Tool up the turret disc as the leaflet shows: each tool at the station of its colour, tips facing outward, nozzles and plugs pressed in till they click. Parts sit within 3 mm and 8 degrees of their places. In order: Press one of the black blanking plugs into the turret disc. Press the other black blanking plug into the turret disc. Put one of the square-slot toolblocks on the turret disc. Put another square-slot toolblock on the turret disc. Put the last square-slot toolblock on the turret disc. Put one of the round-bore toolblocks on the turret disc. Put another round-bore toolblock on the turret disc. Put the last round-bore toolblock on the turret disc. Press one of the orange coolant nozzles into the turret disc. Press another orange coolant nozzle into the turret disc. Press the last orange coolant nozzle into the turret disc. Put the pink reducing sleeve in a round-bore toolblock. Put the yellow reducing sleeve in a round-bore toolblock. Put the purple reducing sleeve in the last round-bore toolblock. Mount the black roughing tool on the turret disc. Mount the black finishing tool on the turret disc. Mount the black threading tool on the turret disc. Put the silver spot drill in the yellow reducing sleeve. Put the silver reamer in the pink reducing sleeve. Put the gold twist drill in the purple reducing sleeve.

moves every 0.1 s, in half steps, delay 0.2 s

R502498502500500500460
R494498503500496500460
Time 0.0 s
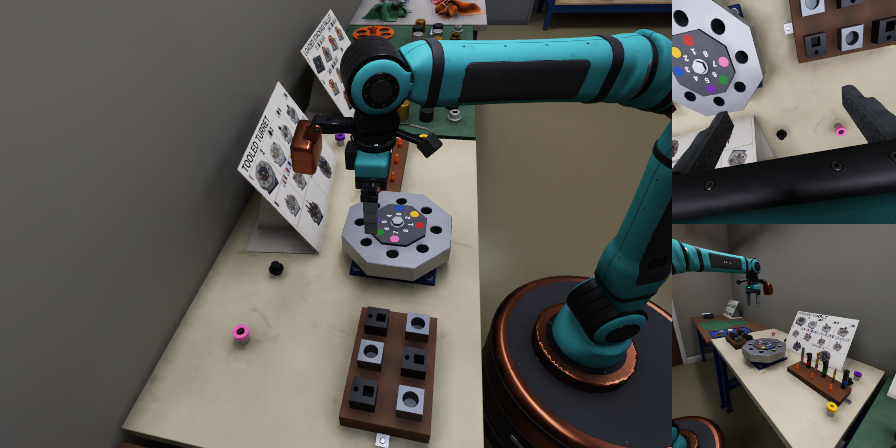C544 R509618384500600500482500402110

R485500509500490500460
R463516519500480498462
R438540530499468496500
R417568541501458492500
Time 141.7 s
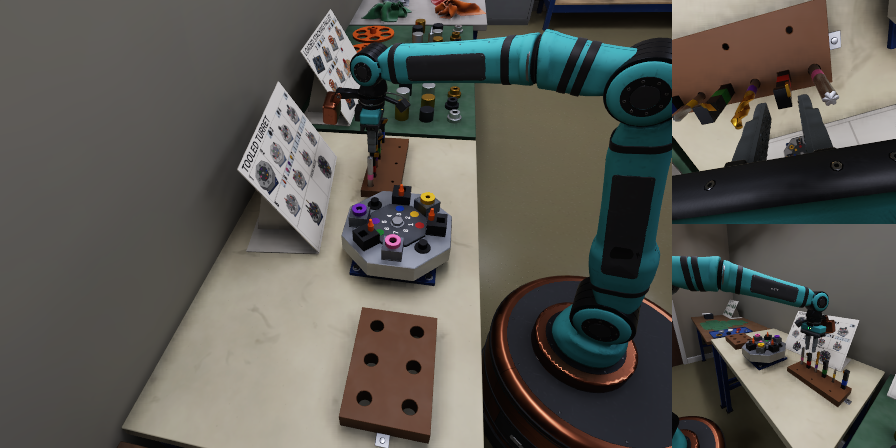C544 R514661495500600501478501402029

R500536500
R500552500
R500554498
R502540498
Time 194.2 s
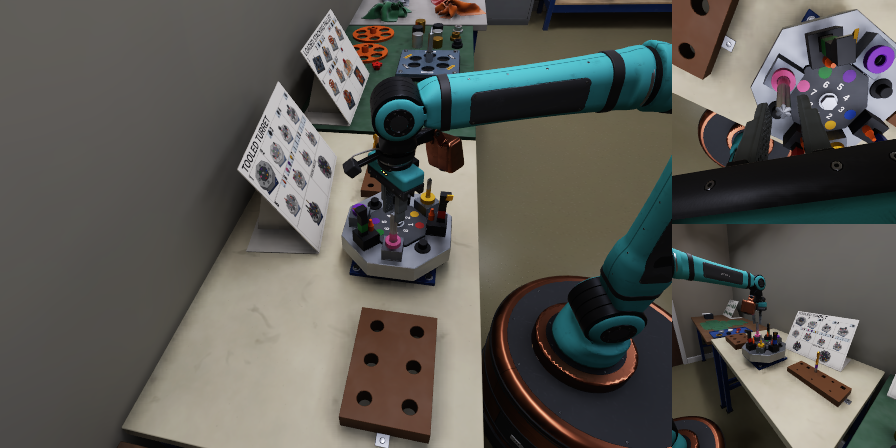C544 R519640405500600500446500584027

R498486629500500500497
R499498646
R498506655
R500512656
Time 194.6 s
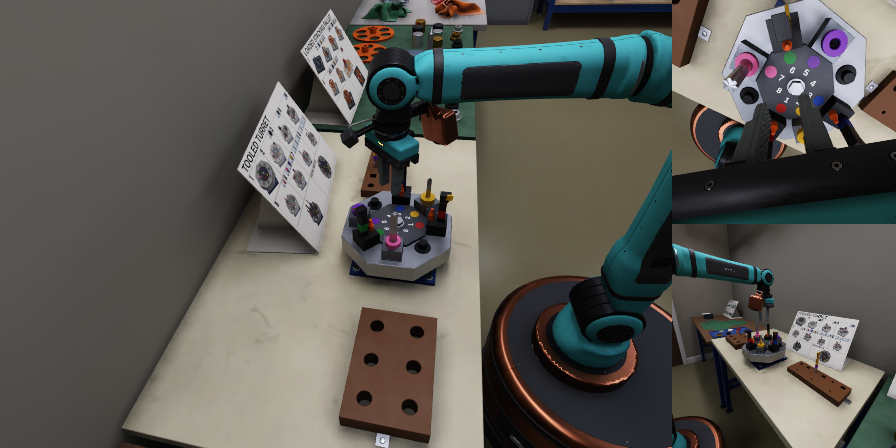C544 R518635422500600499446501584029

R498516655
R498520655
R498522655
R498526655
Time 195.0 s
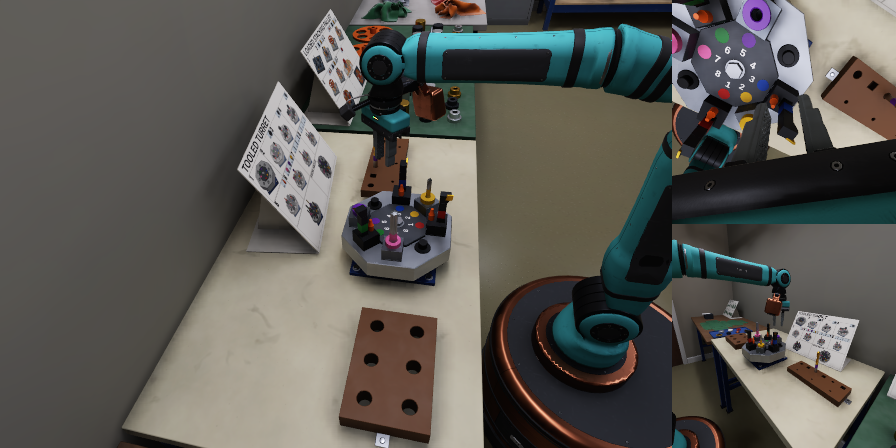C544 R518638449500600499446501584029

R497528653
R497530653
R499534651
R498536644
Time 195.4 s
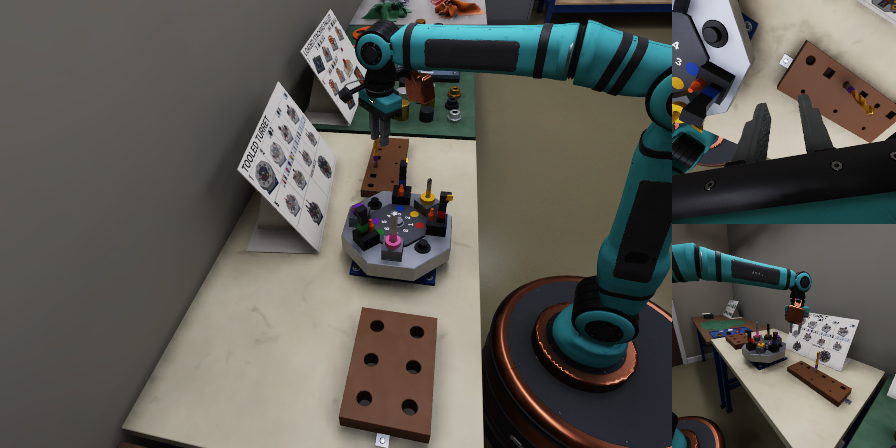C544 R517643477500600499446501584029

R499538625
R498536596
R499534557
R500528526
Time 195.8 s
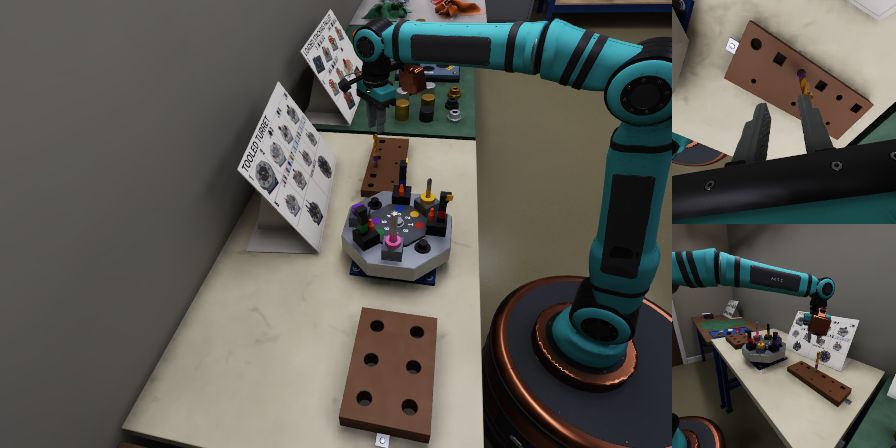C544 R516649501500600499446501584029

hold
R502506501
hold
hold
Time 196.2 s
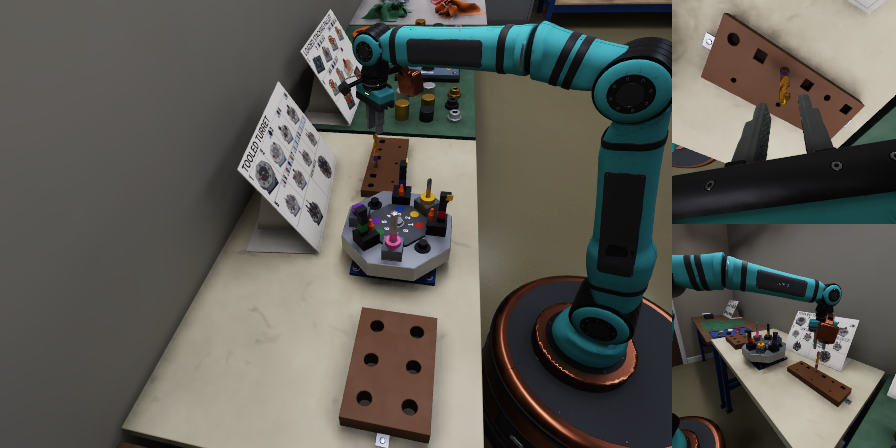C544 R516654507500600500446500584029

hold
hold
hold
R500496496
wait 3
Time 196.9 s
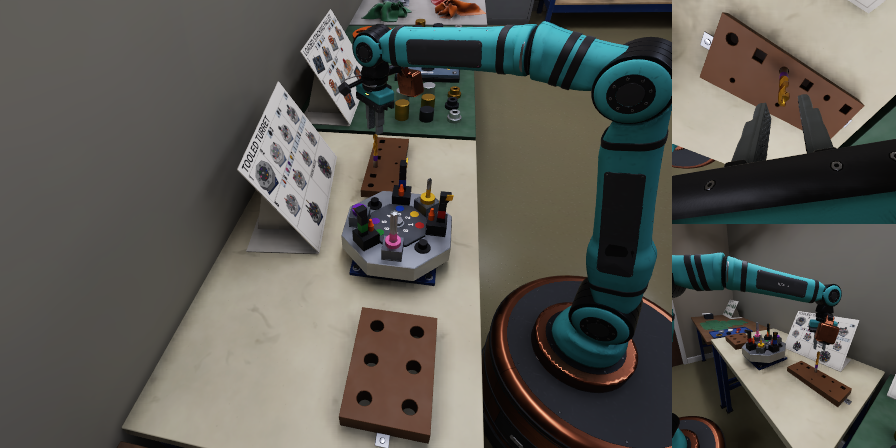C544 R516654507500600500446500584029

R503512499
R503530499
R503550499
R501556498
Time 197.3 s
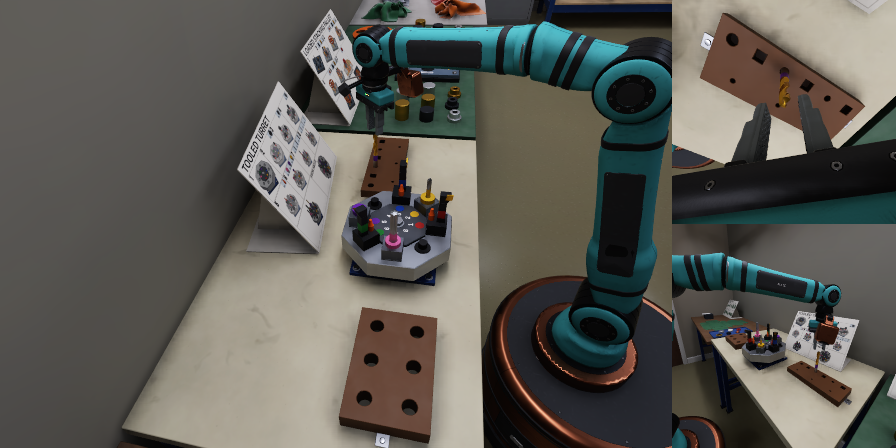C544 R516655507500600500446500584029

R501544498
R501526498502500501471
R502510497
R502502497
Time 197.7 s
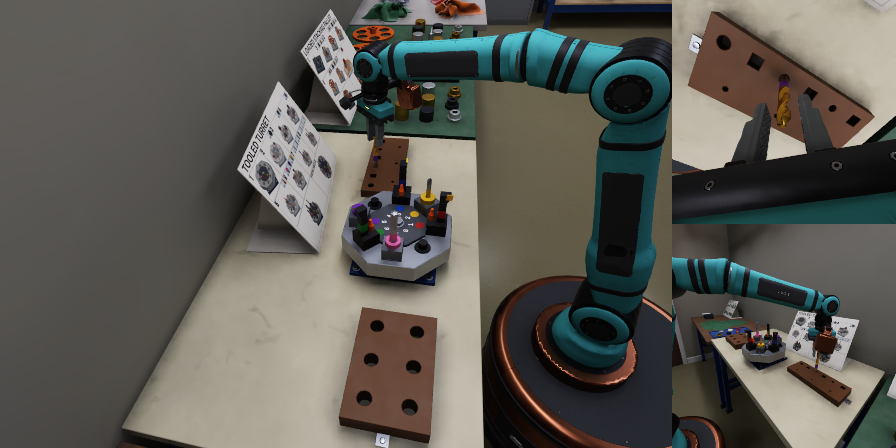C544 R516664507500600500446500584027

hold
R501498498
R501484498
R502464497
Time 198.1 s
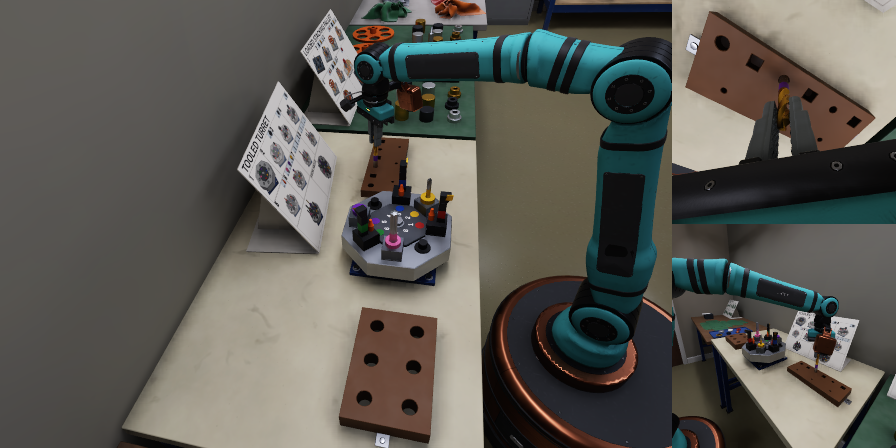C544 R516665507500600500446499584012

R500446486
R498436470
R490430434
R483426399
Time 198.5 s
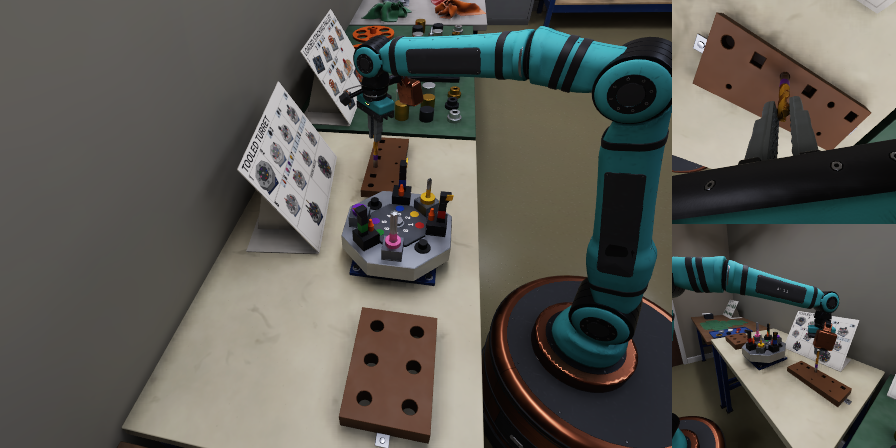C544 R516658505500600500446500584013

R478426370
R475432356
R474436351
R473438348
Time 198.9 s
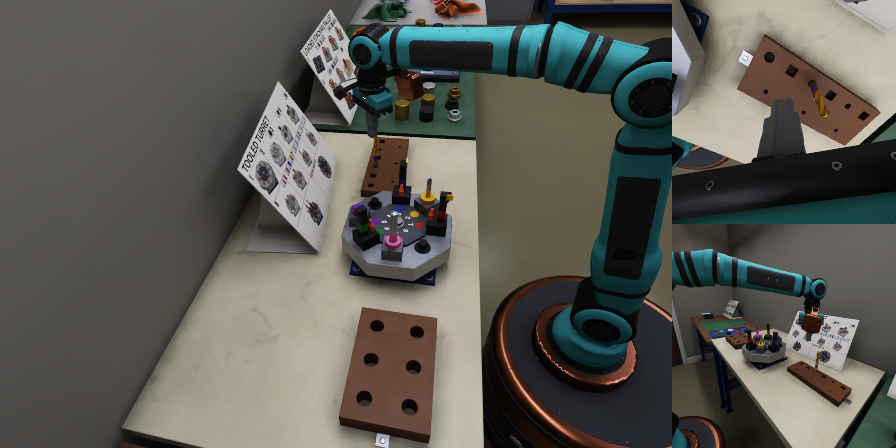C544 R513647488500600501446499584000

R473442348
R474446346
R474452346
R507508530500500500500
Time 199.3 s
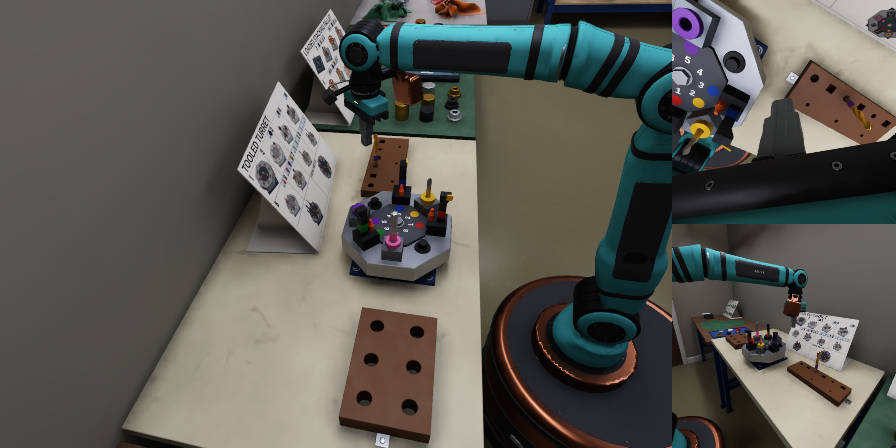C544 R508637462500600501447499584000

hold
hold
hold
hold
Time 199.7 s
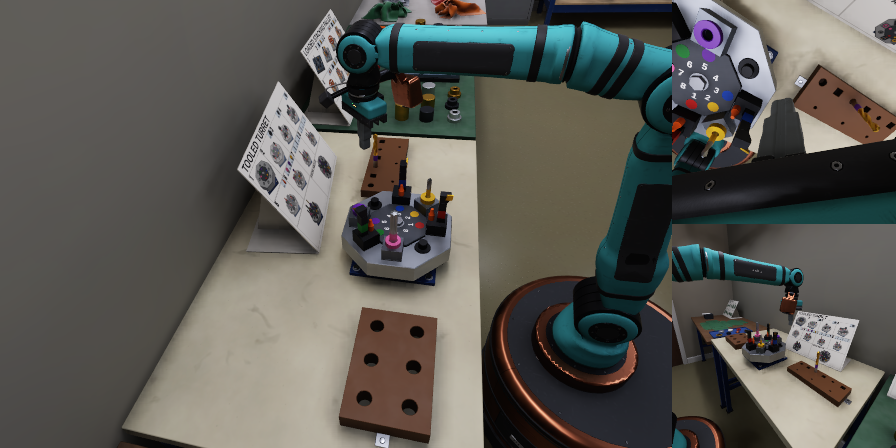C544 R507637462500600501447499585000

R506490509500500500529
R507484526
R514490563
R520504596
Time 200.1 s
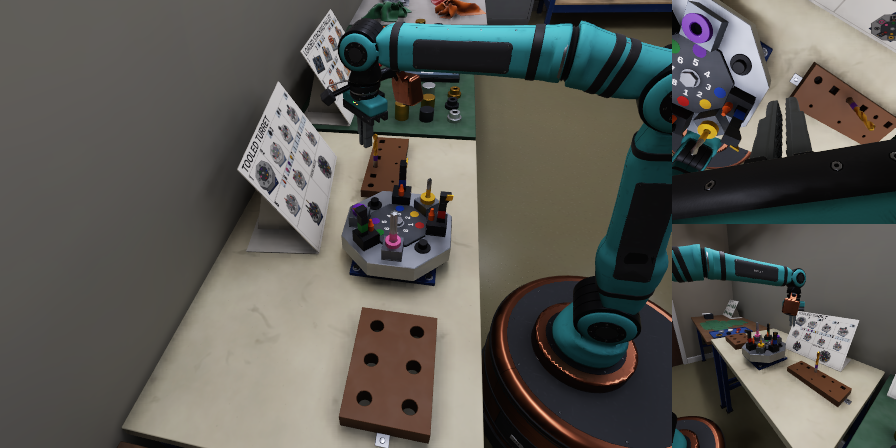C544 R508636463500600501446499584017

R525524622
R528536631
R528546631
R527552626
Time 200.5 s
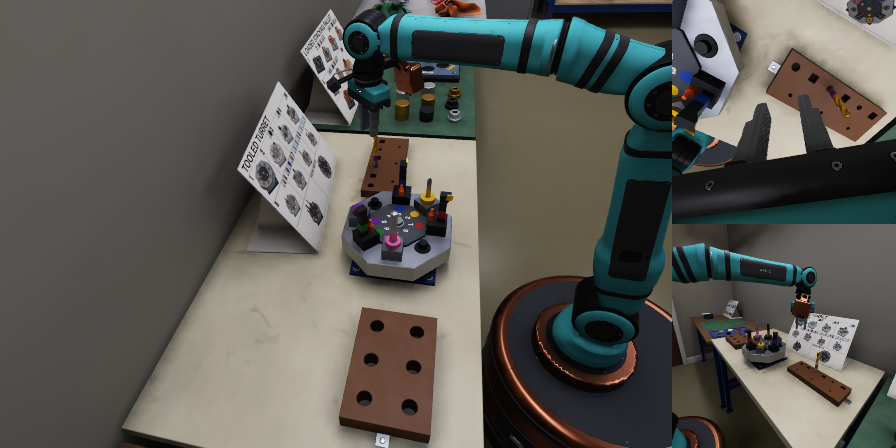C544 R511638480500600500446500584029

R523558609
R519556586
R513548551
R507536523
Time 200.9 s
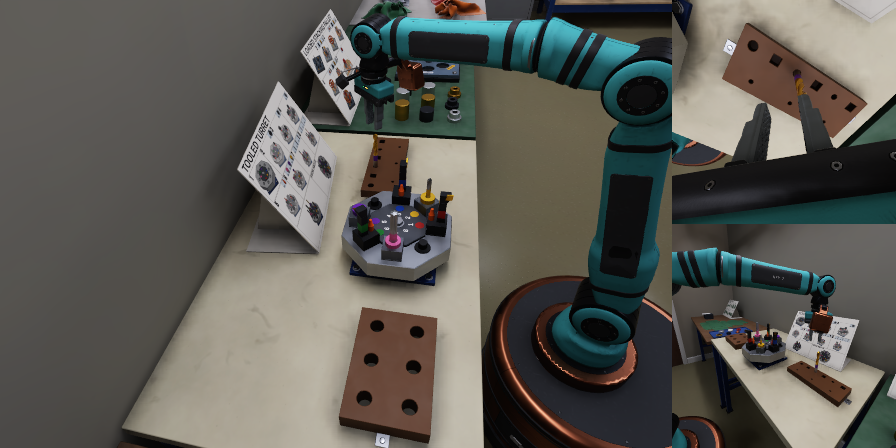C544 R515647502500600500446500584029

R502518504
hold
R501500498
hold
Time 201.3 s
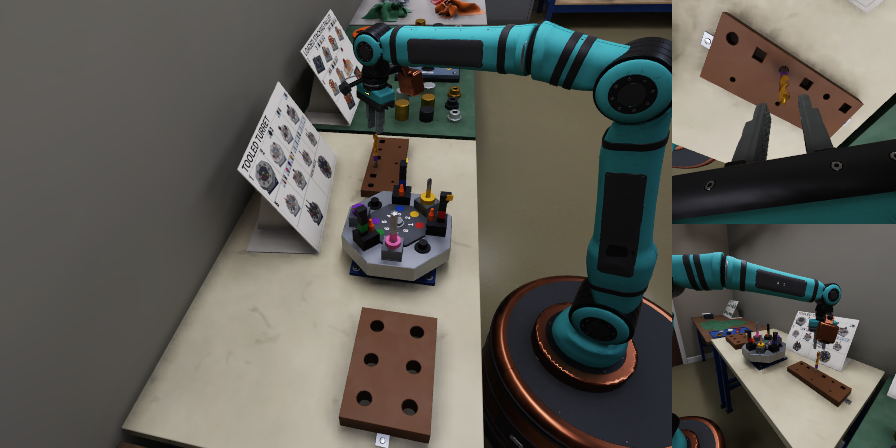C544 R516654507500600500446500584029

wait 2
R501514498
R501530498
R501550498
R501556498
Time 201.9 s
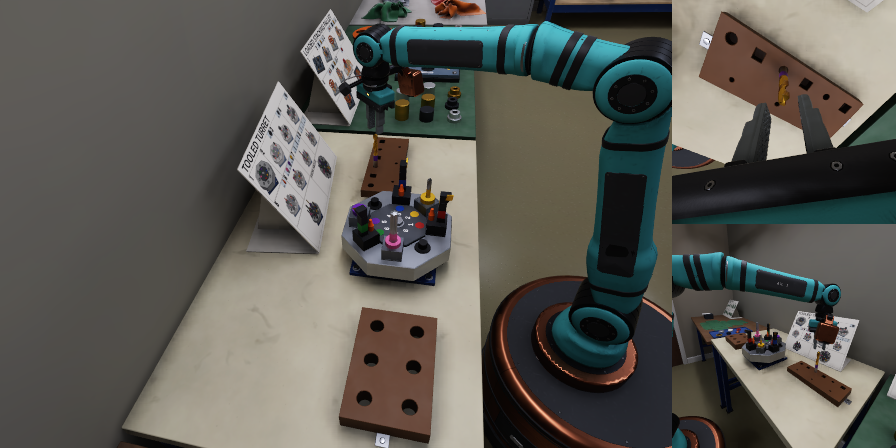C544 R516654507500600501447499584029

R501546498
R501528498500500500471
hold
hold
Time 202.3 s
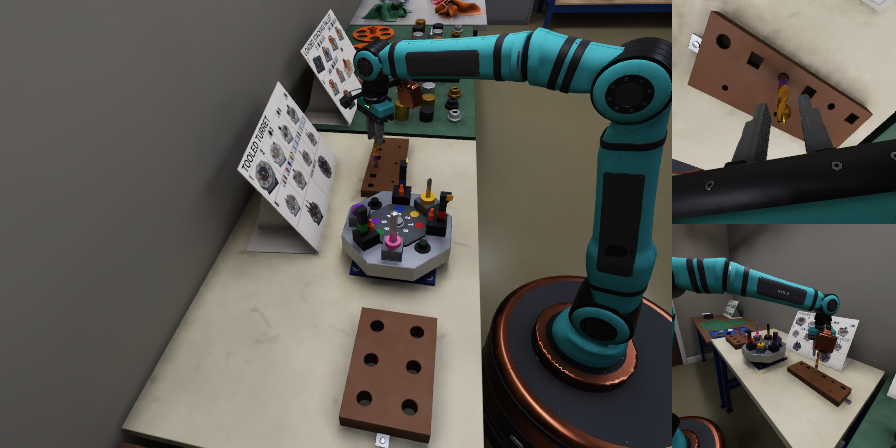C544 R516664507500600501446500584029

hold
R501498498
R501482498
R502464497
R501446487
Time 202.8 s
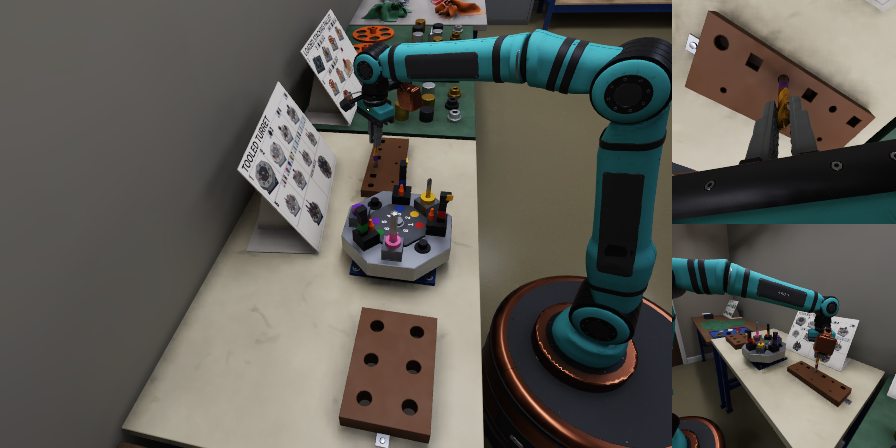C544 R516665507500600500446500584012

R498436470
R489430434
R482426397
R479426368
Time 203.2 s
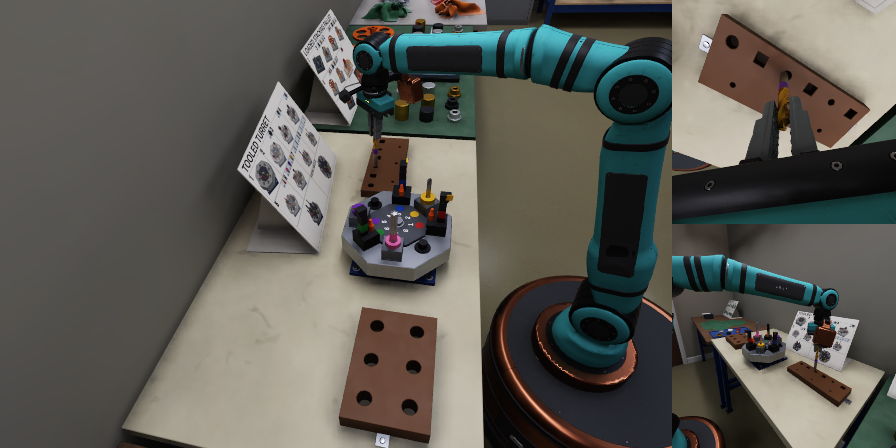C544 R516657504500600501447499585012

R476428355
R473434351
R474438349
R473442348
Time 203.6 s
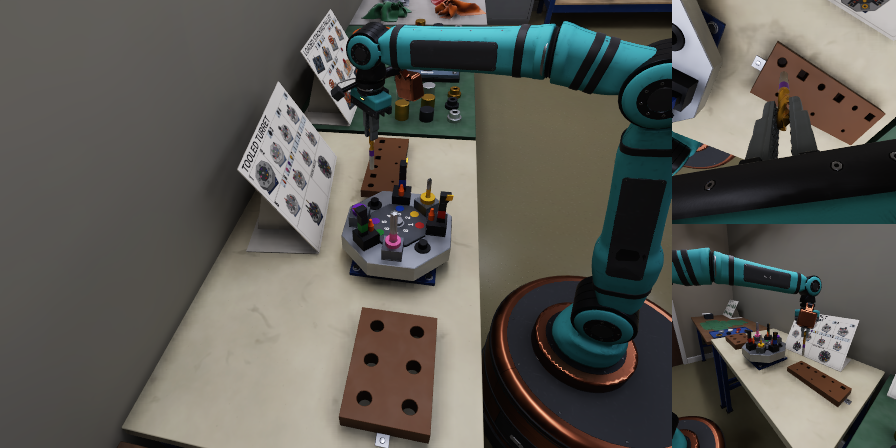C544 R512644482500600501447499585012

R474446346
R474452346
R475456352
R478470370
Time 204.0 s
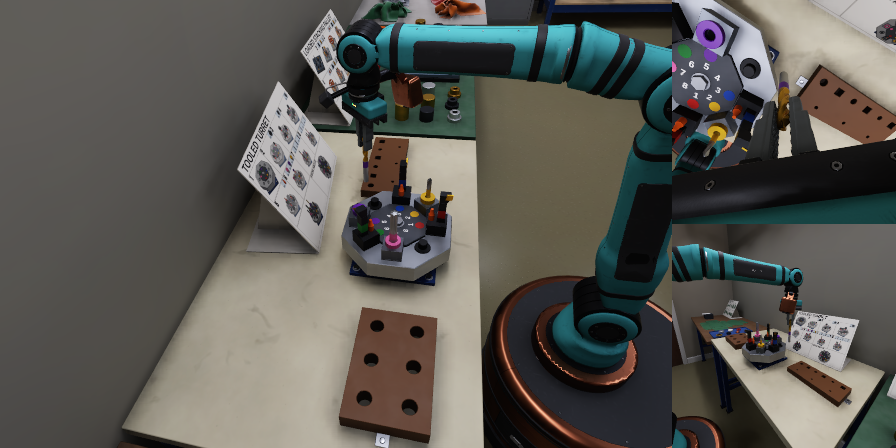C544 R507635455500600501447499585012

R482484394
R489506431
R495516466
R499518490
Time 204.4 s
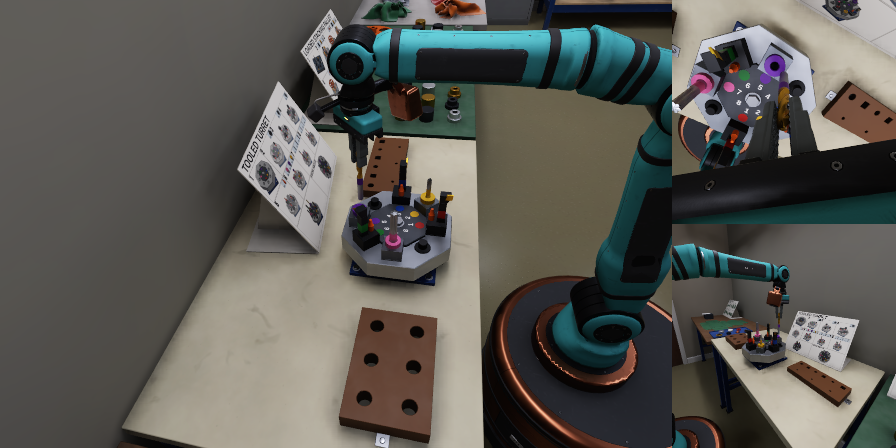C544 R503630433500600501447499585012

hold
R503500499
hold
hold
